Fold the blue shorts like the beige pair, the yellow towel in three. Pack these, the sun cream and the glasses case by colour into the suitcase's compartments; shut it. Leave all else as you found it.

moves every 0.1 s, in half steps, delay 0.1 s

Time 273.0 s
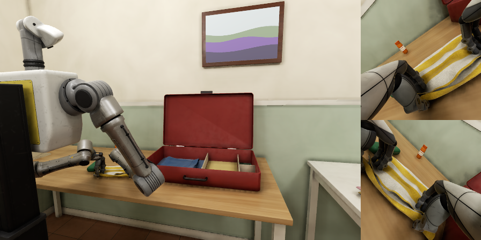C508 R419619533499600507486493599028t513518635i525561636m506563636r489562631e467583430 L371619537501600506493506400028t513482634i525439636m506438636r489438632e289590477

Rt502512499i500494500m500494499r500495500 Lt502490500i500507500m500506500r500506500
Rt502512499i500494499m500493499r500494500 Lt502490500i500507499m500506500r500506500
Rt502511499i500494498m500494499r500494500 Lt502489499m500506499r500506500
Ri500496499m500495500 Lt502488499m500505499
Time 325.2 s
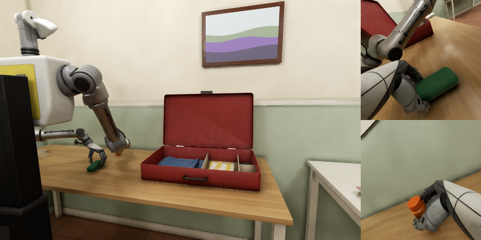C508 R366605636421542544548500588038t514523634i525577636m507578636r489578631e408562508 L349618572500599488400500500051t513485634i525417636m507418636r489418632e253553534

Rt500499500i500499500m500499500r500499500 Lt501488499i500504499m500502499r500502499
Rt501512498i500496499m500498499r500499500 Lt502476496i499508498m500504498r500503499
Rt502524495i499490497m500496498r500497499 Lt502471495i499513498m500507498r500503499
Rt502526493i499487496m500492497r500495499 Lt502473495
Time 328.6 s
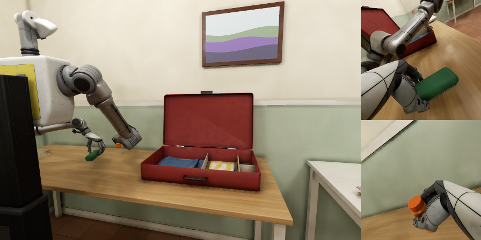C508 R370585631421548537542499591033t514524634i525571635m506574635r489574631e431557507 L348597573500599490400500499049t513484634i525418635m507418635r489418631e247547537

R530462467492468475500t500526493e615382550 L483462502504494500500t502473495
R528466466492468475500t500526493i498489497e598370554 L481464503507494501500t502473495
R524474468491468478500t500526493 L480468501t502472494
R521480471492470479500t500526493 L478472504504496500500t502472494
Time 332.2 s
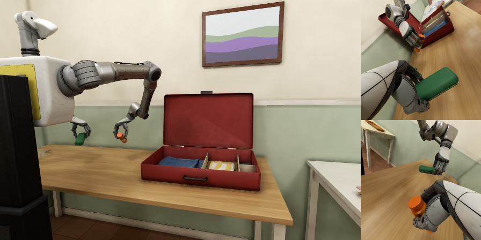C508 R393573581498599489400499504033t514524634i525571635m506574635r489574631e457465538 L319571587497599512403500476049t513484634i525418635m506418636r489418631e223535531

R502498481506482499500t498526493e504506498 Lt502472494
R503498483506484499500t498526493i498489497e505510497 L503496501t502472494
R502498486506486499500t497526493e504506498 Lt502472494
R501496488504488500500t497526493e502502499 Lt501472494m500509498
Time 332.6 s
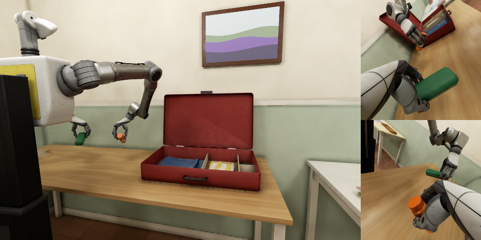C508 R393573577500600494400499491033t514524634i525571635m506574635r489574631e458465537 L319571588497599513403500475049t513484634i525418635m506418636r489418631e223535531

R502496490502492499500t497526493e500502500 L500498500t501472494
R501498493t497526493 Lt501472494
R500498496500498500500t497526492 Lt501472494
Rt497526492i499489497 Lt501472494
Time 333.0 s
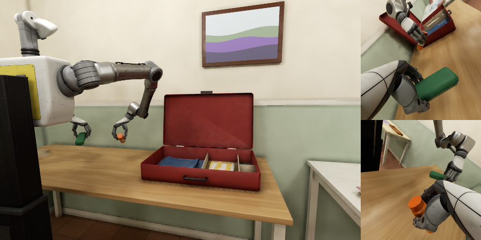C508 R393573576501600496401500485033t514524634i524571635m506574635r489574631e458465536 L319571588497599513403500475049t513484634i525418635m506418636r489418631e223536531

Rt497526493 Lt501472494
Rt497526493 Lt501472494 B500498499
Rt497526493 Lt501472494 B501492495
Rt497526493 Lt501472494 B502484490
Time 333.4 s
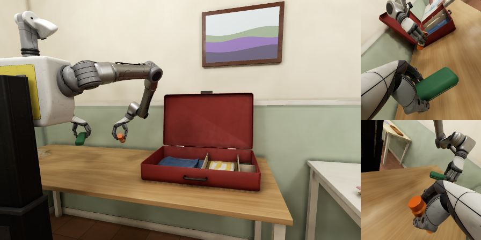C508 R393573576500600496401500485033t514524634i524571635m506574636r489574631e459465536 L319571588497599513403500475049t513484634i525418635m506418636r489418631e224535531

Rt497526493 Lt501472494 B504475485
Rt497526493 L510496497501500502500t501472494 B505467481
Rt496526493 Lt501472494 B506460477
Rt496526493 Lt501472494 B506453473
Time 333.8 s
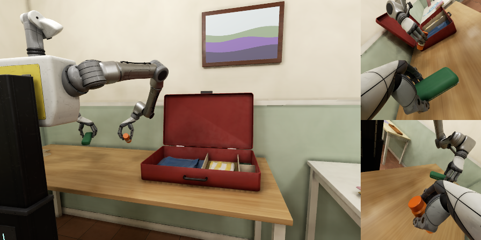C508 R408573573501600496401500489033t514524634i524571635m506574636r489574631e472465531 L334571589498599513402500479049t513484634i525418635m506418636r489418631e237536536

Rt496526493 Lt501472494 B506447469
Rt496526493 Lt501472494 B507442465
Rt496526493 Lt501472494 B507437462
Rt496526493 Lt501472494 B508432460
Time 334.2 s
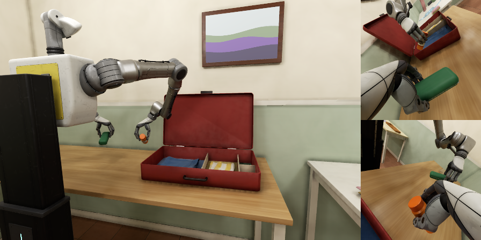C508 R439573566500600496400500497033t514524634i524571635m506574636r489574631e499465518 L367571587499599514401500487049t513484634i525418635m506418636r489418631e266535543

Rt496526492 L503498496t501472494 B508429459
R503498496t496526492 Lt501472494 B508427457
Rt496526492 Lt501472494 B508426456
R498496496502500499500t496526493 Lt501472494 B509425455
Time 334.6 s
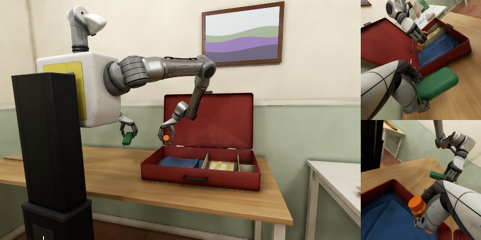C508 R482573551499600496400500509033t514524634i524571635m506574636r489574631e535465496 L413571581500599514400500499049t513484634i525418635m506418636r489418631e306535548

Rt496526493 Lt501472494 B509425456
Rt496526493 Lt501472494 B508426457
Rt495526493 Lt501472494 B508428458
Rt495526493 Lt501472494 B508432459
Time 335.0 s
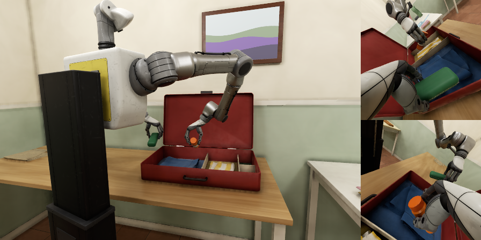C508 R524573530499600496402500521033t514524634i524571635m506574636r489574631e570465469 L459571568502599514401500512049t513484634i525418635m506418636r489418631e349535549

Rt495526492m501492498 Lt501472494 B507436462
Rt495526492 Lt501472494 B507441465
Rt495526492 Lt501472494 B506446468
Rt495526493i499489497 Lt501472494 B506452471
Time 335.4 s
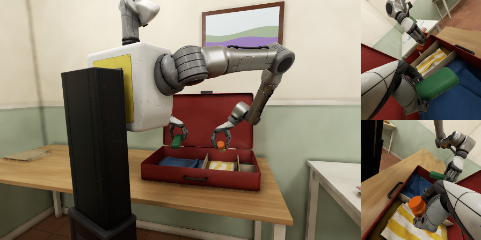C508 R559573507499600497405500532033t514524634i524571635m507574636r489574631e598465441 L499571551503599514403500522049t513484634i525418635m506418636r489418631e387535545

Rt495526493 Lt501472494i499514498 B505459476
Rt495526493 Lt501472494 B505467480
Rt495526492 Lt501472494 B503474485
Rt495526492 Lt501472494 B503482489
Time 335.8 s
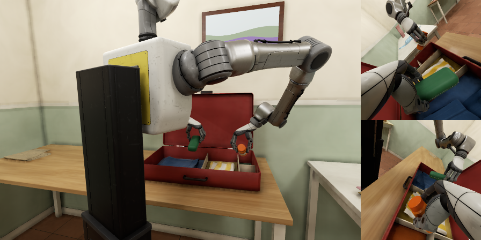C508 R581573489498600497408500539033t514524634i525571635m508574636r489574631e614465422 L524571538504599513404500530049t513484634i525418636m506418636r489418631e412535541

Rt495526492 Lt501472494 B501490494
Rt495526492 Lt501472494
Rt495526492r500494498 Lt500472494
Rt495526492 Lt500472494
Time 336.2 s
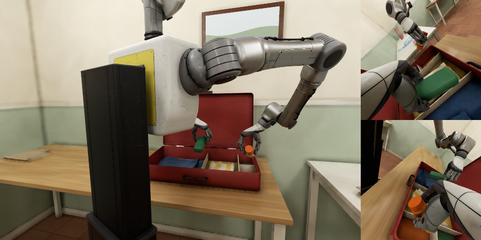C508 R586573484498600497409500541033t514524634i525571635m508574636r489574631e619465416 L531571534504599513405500532049t513484634i525418636m506418636r489418631e419535539

Rt495526493 Lt500472494
Rt495526493r500495498 Lt500472494
Rt495526492 Lt500472494
Rt495526492 Lt500472494
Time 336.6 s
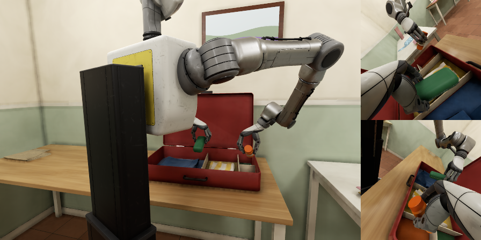C508 R586573485499600497409500541033t514524634i525571635m508574636r489574631e619465416 L530571535504599513405500531049t513484634i525418636m506418636r489418631e419535539

Rt495526492r500496499 Lt500472494
Rt495526492m499492497 Lt500472494
Rt495526493 Lt500472494
R500498500t495526493 Lt500472494
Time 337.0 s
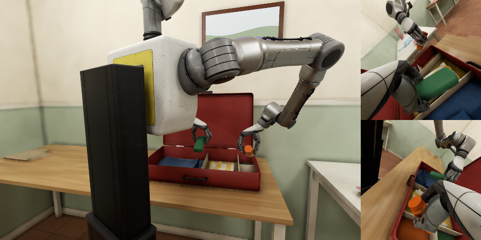C508 R586573485499600497409500541033t514524633i525571635m507574636r489574631e619465416 L530571535504599513405500531049t513484634i525418636m506418636r489418631e419535539

R502498508496498502500t495526493 Lt500472494
R504498518492494502500t495526493 Lt500472494r501503500
R508500530490492503500t495526493e485522546 Lt500472494
R511502535487492502500t495526492e483530547 Lt500472494
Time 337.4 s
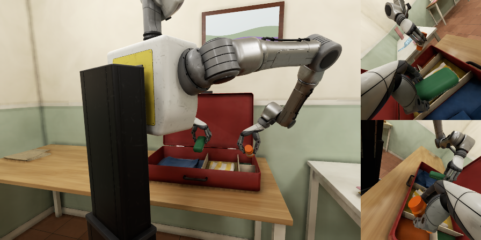C508 R586573486498600494408500539033t514524634i525571635m507574635r489574631e618466419 L530571535504599513405500531049t513484634i525418636m506418636r489418631e419535539

R512506537486492503500t494526492e477536556 Lt500472494r500504499
R510508538486490503500t494526492e475544557 Lt500472494
R510510538486490503500t494526493e473554558 Lt500472494
R510512533486492503500t494525493e469552558 Lt500472494
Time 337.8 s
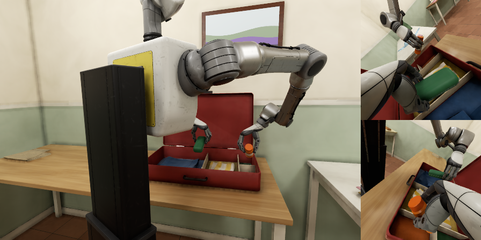C508 R589574493496599486406501534033t514524634i525571635m507574635r489574631e614472429 L530571535504599513405500531049t513484634i525418636m506418636r489418631e419536539

R506518526487494502500t494526493e468550552 Lt500472494
R504518522489496501500t494526492e470550542 Lt500472494
R504526516489496501500t494526492e470562533 Lt500472494
R504534512491496500500t494526492e468566534 Lt500472494
